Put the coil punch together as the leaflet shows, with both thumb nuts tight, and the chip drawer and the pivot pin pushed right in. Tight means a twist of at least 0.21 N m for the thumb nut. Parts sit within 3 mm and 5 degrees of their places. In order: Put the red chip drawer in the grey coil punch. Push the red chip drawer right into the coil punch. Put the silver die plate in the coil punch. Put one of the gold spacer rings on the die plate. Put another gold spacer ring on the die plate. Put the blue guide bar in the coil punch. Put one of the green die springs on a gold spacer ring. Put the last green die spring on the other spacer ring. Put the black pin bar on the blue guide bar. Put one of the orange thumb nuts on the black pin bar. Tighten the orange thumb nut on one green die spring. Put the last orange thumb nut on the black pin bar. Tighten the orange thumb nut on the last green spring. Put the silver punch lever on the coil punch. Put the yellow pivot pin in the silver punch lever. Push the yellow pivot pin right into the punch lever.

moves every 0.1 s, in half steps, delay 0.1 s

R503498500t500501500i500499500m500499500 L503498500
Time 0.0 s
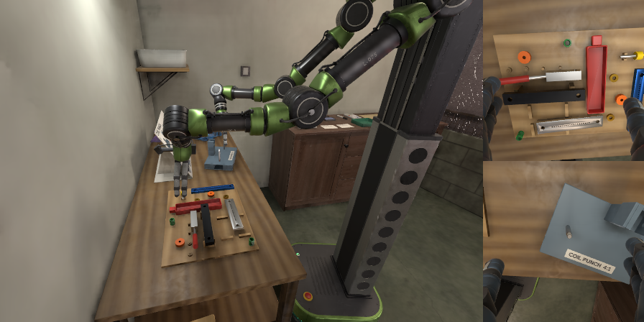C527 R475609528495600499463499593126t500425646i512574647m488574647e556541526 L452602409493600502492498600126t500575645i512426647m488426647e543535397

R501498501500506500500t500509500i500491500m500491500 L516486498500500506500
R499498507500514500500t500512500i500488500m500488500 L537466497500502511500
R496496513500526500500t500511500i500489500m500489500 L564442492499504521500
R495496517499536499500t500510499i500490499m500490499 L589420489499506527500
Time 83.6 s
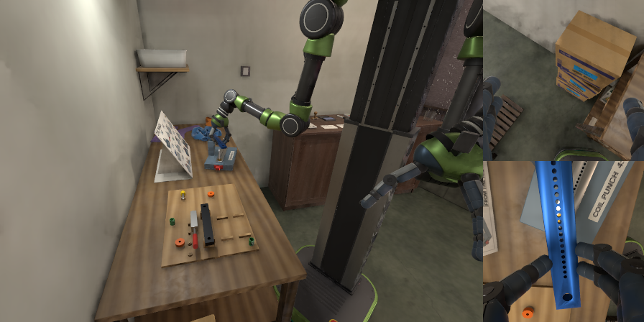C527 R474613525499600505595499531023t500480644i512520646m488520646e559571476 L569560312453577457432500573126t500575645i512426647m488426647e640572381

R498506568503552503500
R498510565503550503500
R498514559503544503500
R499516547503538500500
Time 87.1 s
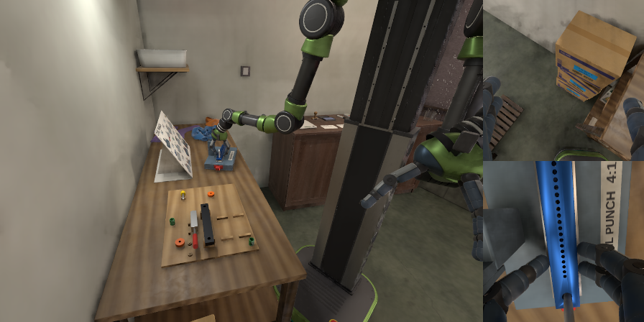C527 R473638541503600506599497490031t500475645i512524647m488523646e554570481 L569560312453577457432500573126t500575645i512426647m488426647e640572381

hold
Rt500497501
hold
hold
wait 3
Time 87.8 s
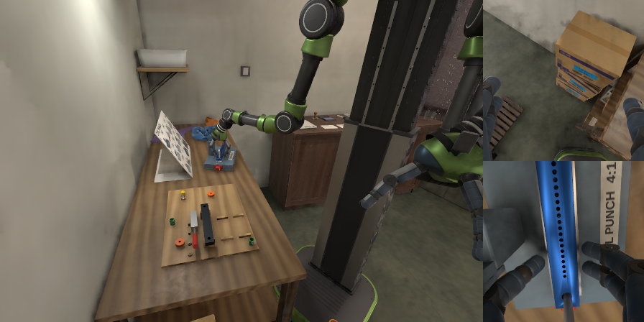C527 R473638541504600506599497490039t500471646i512528647m488527646e554570481 L569560312453577457432500573126t500575645i512426647m488426647e640572381

R503494500
R503468497
R501436496
R503400494
R501380490
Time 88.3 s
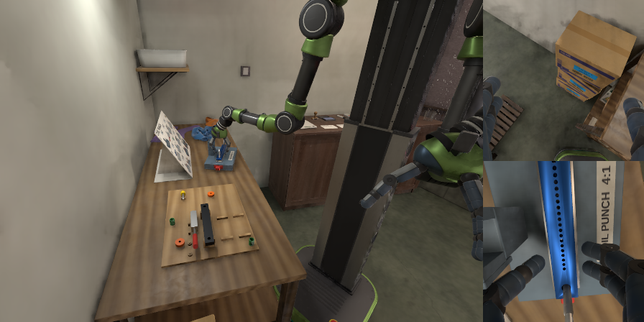C527 R473631540503600506600497490039t500471646i512528647m488527646e555571480 L569560312453577457432500573126t500575645i512426647m488426647e640572381

R492394462500492500500
R482424427499484499500
R471464392497476500500
R465490369497470500500
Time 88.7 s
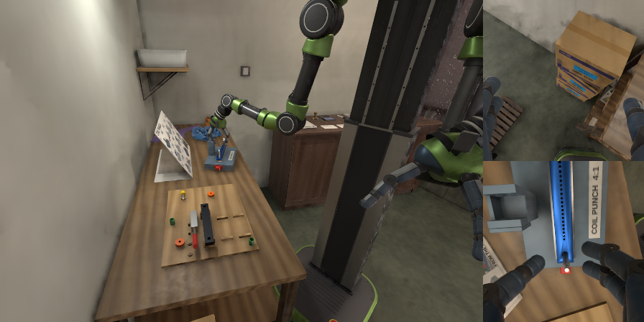C527 R471617532503600506600497497039t500471646i512528647m488527646e556571477 L569560313453577457432500573126t500575645i512426647m488426647e640572381

R462508358497468500500
R461516354497466500500
R461518354497466500500
R462518352496466501500
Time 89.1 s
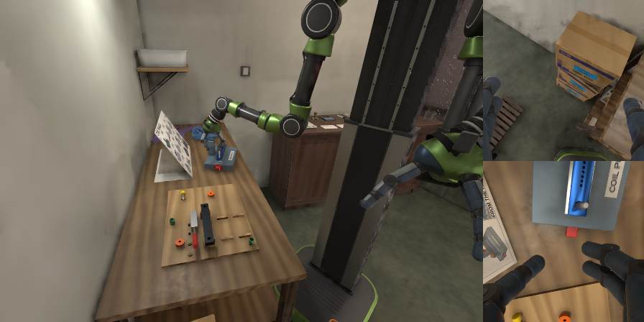C527 R464619509502600506599497515039t500471646i512528647m488527646e558572473 L569560312453577457432500573126t500575645i512426647m488426647e640572381

R461518354496466501500
R459518352496466501500
R459518352494466500500
R459518352496468501500
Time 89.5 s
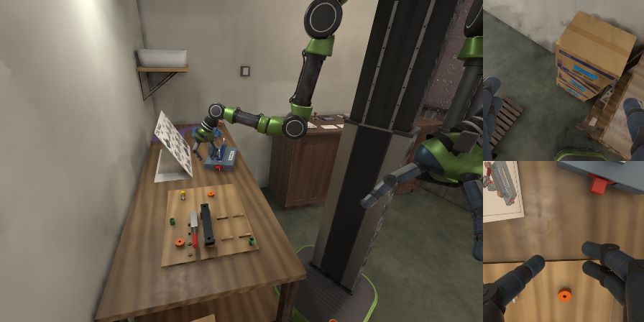C527 R458622486501600505595497532039t500471646i512528647m488527646e558572471 L569560312453577457432500573126t500575645i512426647m488426647e640572382

R459518352496468501500
R461518351497466500500
R459518352497466500500
R459518352496466501500
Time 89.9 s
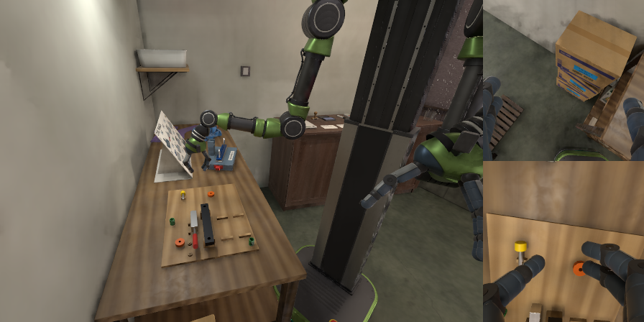C527 R451625463501600504587497549039t500471646i512528647m488527646e552571469 L569560312453577457432500573126t500575645i512426647m488426647e640572382

R459518352496466501500
R459518352496466501500
R459518352496466501500
R461518351494466500500
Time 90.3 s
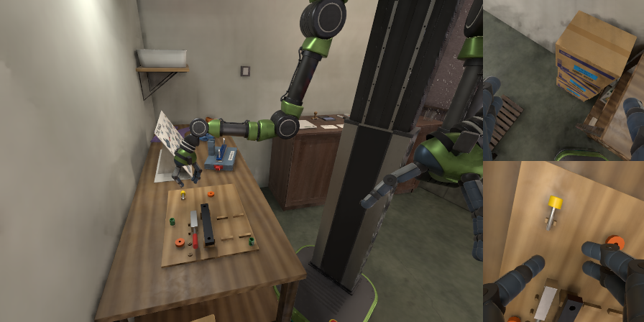C527 R444628440500600503577498564039t500471646i512528647m488527646e543569464 L569560312453577457432500573126t500575645i512426647m488426647e640572382

R461516354496468501500
R462514358496468501500
R467512376497472500500
R473510399497476500500
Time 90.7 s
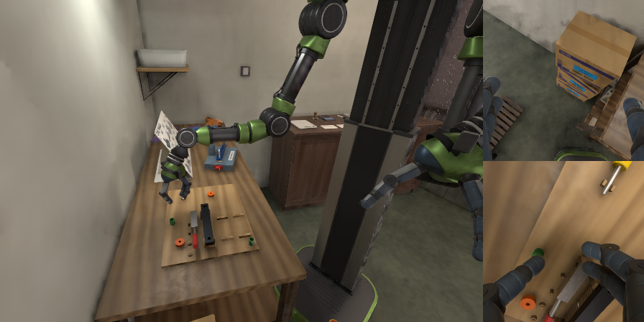C527 R438631418500600501565499576039t500471646i512528647m488527646e531564457 L569560312453577457432500573126t500575645i512426647m488426647e640572382

R483506434
hold
hold
hold
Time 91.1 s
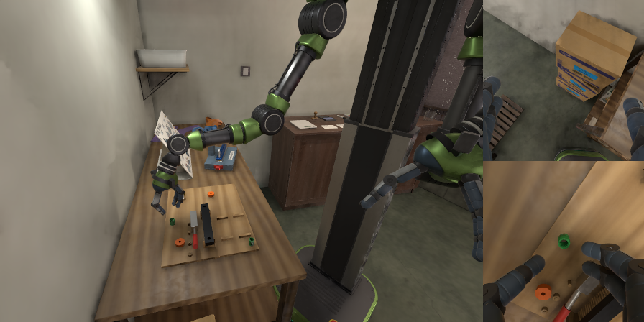C527 R436632410500600501560500580039t500471646i512528647m488527646e526561453 L569560312453577457432500573126t500575645i512426647m488426647e640572382

hold
hold
Rt500505500i500495500m500496500
hold
Rm500496500
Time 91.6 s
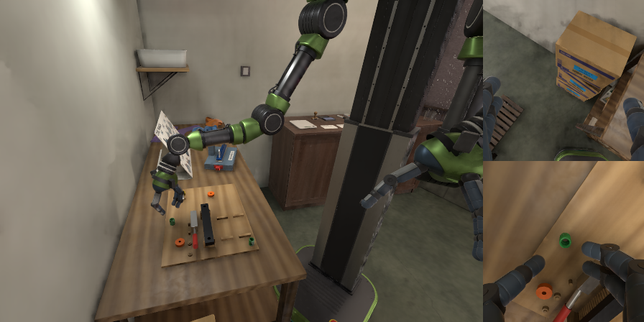C527 R435632409500600500560500580036t500473646i512526647m488526646e526561453 L569560312453577457432500573126t500575645i512426647m488426647e640572382

Rt500504499i500497499
R503502500t500508498i500494499m500494499
R503518500t500501500i500499500m500499500
R503538500t500498501
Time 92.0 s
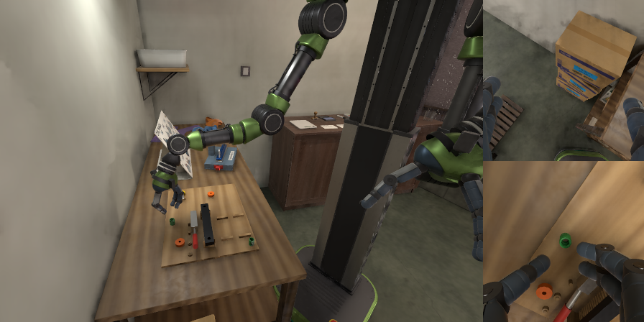C527 R436633409500600500560500580024t500480645i512521646m488521646e526561453 L569560312453577457432500573126t500575645i512426647m488426647e640572382

R503552500t500496501
R501556501i500502500
R501550501
R501542501
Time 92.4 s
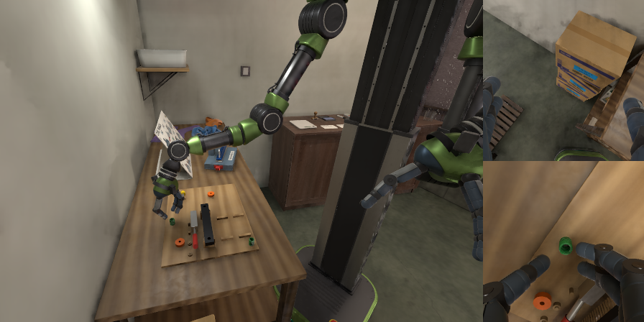C527 R436640409500600500560500580028t500477646i512522646m488522646e524559452 L569560312453577457432500573126t500575645i512426647m488426647e640572382

R501538501
R503536500
hold
R503512500
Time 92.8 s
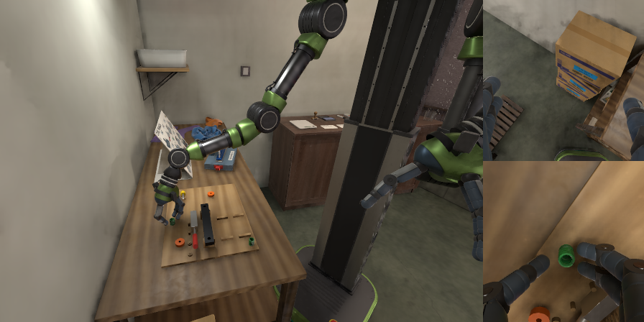C527 R435647409500600500560500580029t500476646i512523646m488522646e521557451 L569560312453577457432500573126t500575645i512426647m488426647e640572382

hold
hold
hold
hold
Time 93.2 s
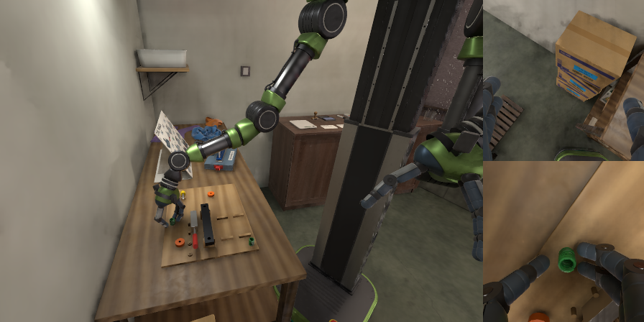C527 R436648409500600500560500580029t500476646i512523646m488522646e521557451 L569560312453577457432500573126t500575645i512426647m488426647e640572382

Rt500504500i500496500m500497500
Rt500505500m500496500
Rt500505500i500496500
R501498501t500505500i500496500m500496500
Rt500505500i500496500m500496500
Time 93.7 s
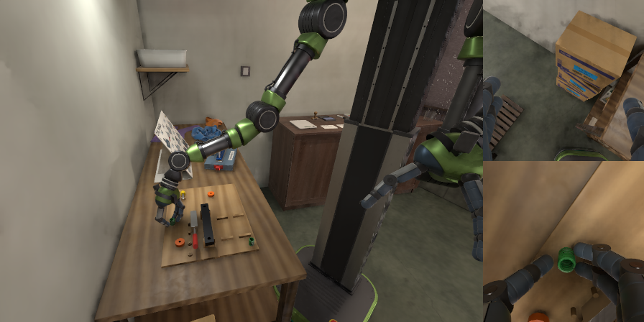C527 R436648409500600500560500580019t500482645i512518646m488518646e521557451 L569560312453577457432500573126t500575645i512426647m488426647e640572382

Rt500505500i500496500
Rt500505500i500496500m500496500
Rt500505500i500495500m500496500
Rt500501500i500499500m500501500
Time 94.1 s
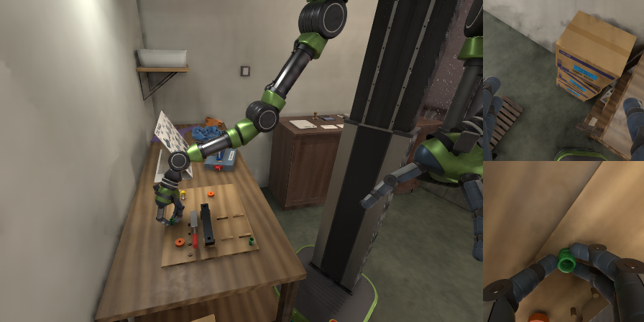C527 R435648409500600500560500580012t500486646i512515647m488515647e521557451 L569560312453577457432500573126t500575645i512426647m488426647e640572382

Rt500504498i500497499m500498499
Rt500508496i500495497m500495498
Rt500509495i500493497m500493497
R503494500t500508496
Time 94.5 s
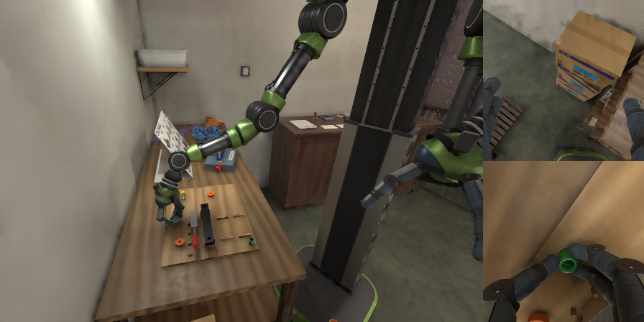C527 R435648409500600500560500580008t500489644i512514646m488515646e521557451 L569560312453577457432500573126t500575645i512426647m488426647e640572382

R503480500t500507497i500493498m500493498
R503462503
R507444518500502500500
R513434541500506500500
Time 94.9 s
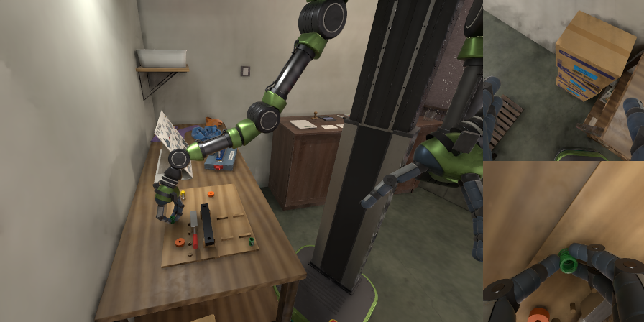C527 R436644410500600500560500580008t500489644i512514646m488514646e523559452 L569560312453577457432500573126t500575645i512426647m488426647e640572382

R524442576500512500500
R533452607500518500500
R540464628500522500500
R545468638500522500500
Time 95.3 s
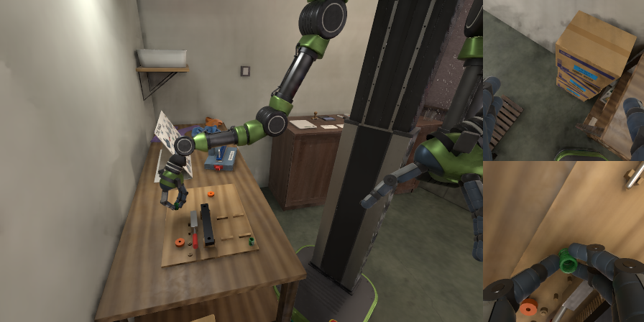C527 R440636424499600500566500575008t500489644i512514646m488514646e534565459 L569560312453577457432500573126t500575645i512426647m488426647e640572382

R545470641500522500500
R545472641500522500500
R545472641501524499500
R546472642501524499500
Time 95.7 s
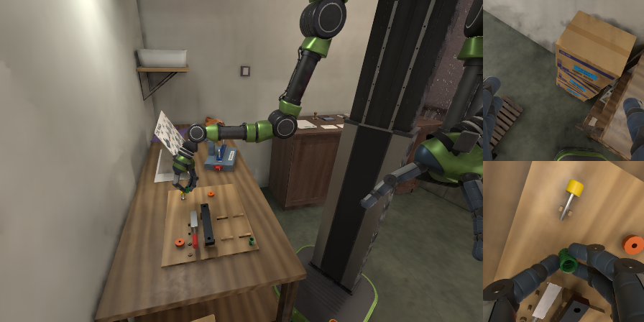C527 R446631445499600499575501567008t500489644i512514646m488514646e546569466 L569560312453577457432500573126t500575645i512426647m488426647e640572382

R546472642501524499500
R545472644501524499500
R543472642501522499500
R543472642501522499500
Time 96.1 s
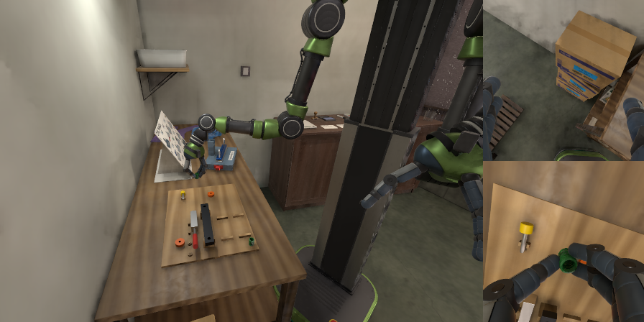C527 R453627468500600499583501556008t500489644i512514646m488514646e554571470 L569560312453577457432500573126t500575645i512426647m488426647e640572382

R545472641500522500500
R545470641501524501500
R546470642501524499500
R546472642501524499500
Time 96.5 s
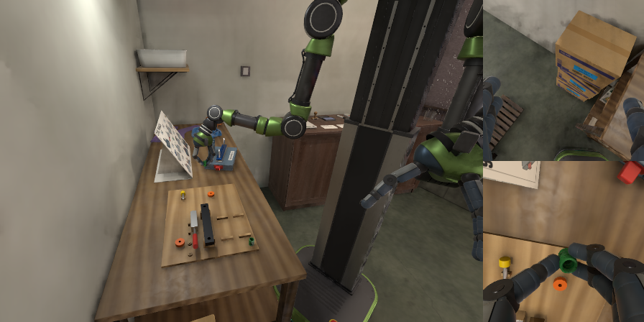C527 R460623489499600499589501546008t500489644i512514646m488514646e558572472 L569560312453577457432500573126t500575645i512426647m488426647e640572382

R543472642501522499500
R543472642503522500500t500506498i500492497m500493497
R543470639503522500500
R543472634501522499500
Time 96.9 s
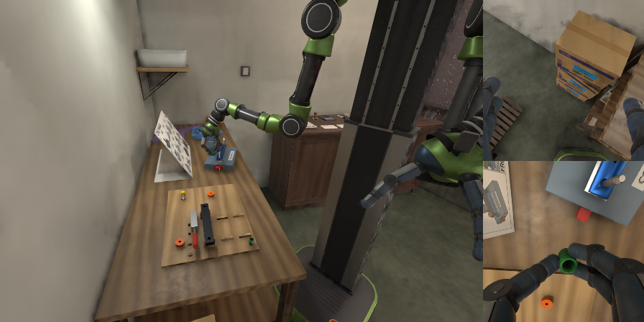C527 R466619511499600500594501535008t500488645i512513646m488514646e557571475 L569560312453577457432500573126t500575645i512426647m488426647e640572382

R539476618500520500500
R531480597500516500500
R521486565
R512492534501506499500
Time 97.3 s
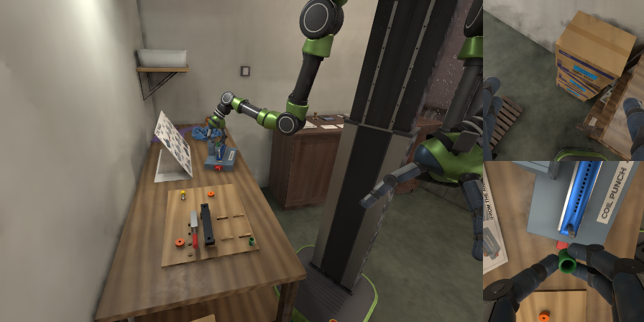C527 R471616528499600499597501526008t500488645i512513646m488513646e555571479 L569560313453577457432500573126t500575645i512426647m488426647e640572381

hold
hold
hold
hold
R503514500
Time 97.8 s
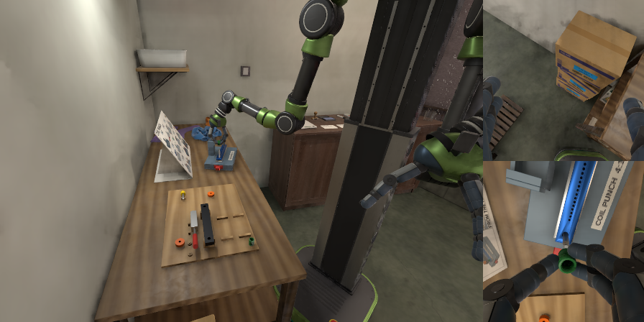C527 R471615529500600500597500525008t500488645i512513646m488513646e555571480 L569560312453577457432500573126t500575645i512426647m488426647e640572381

R501528501501500501500
R503536500
R503532500
R503528500
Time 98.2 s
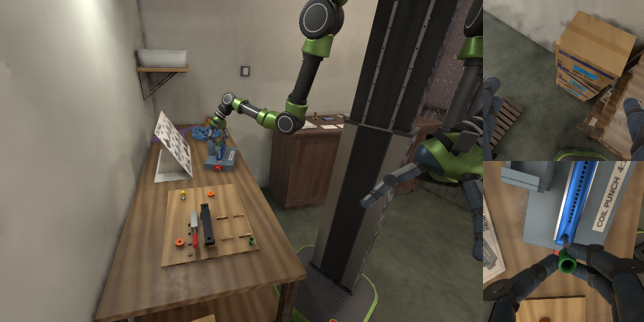C527 R471619529500600500597500524008t500488645i512513646m488513646e555571479 L569560312453577457432500573126t500575645i512426647m488426647e640572381

R503526500
R501526501
R501530501
R501540501
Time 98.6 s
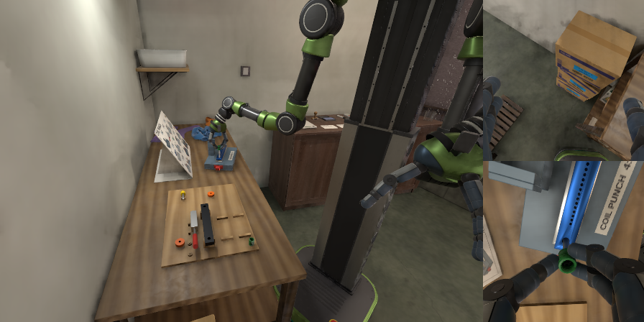C527 R471624529500600500597500525008t500488645i512513646m488513646e555571479 L569560312453577457432500573126t500575645i512426647m488426647e640572381

R503548500
R503548500
R504540501
R504526501
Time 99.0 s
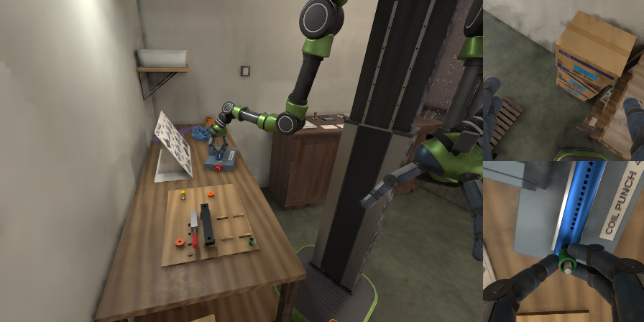C527 R471631529500600500597500525008t500488645i512513646m488513646e555571479 L569560312453577457432500573126t500575645i512426647m488426647e640572381

hold
R503504500
hold
hold
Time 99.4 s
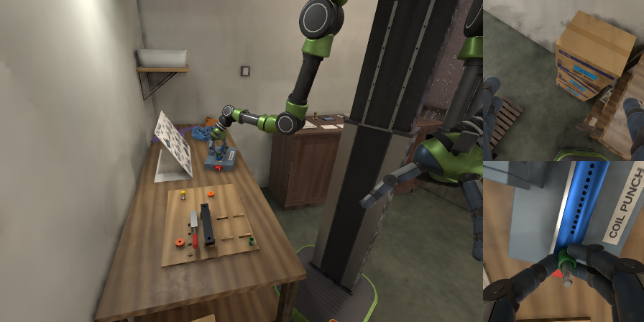C527 R471634529500600501597500525008t500488645i512513646m488513646e555571479 L569560312453577457432500573126t500575645i512426647m488426647e640572381

Rt500505498i500495498m500495498
Rt500502499i500498499m500498499
R501498501t500499500i500501500m500501500
Rt500498500i500502500m500502500
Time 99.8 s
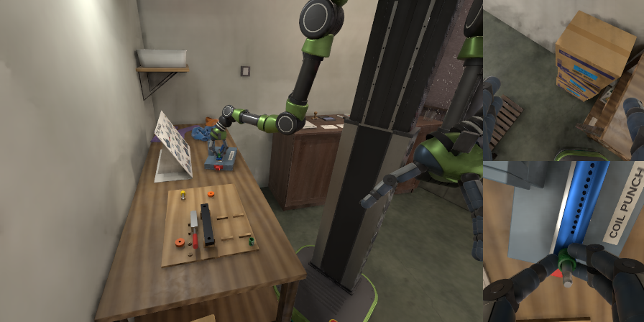C527 R471634529500600501597500525010t500487645i512514646m488514646e555571479 L569560312453577457432500573126t500575645i512426647m488426647e640572381

Rt500497500i500503500m500503500
Rt500496500i500504500m500504500
Rt500491500i500508500m500508500
Ri500506500m500506500
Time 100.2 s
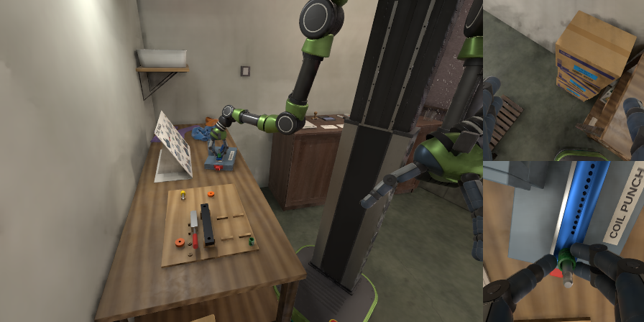C527 R471634530500600501597500525019t500482645i512518646m488518646e555571479 L569560312453577457432500573126t500575645i512426647m488426647e640572381

Rm500504501
hold
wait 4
R503494500
R503470500
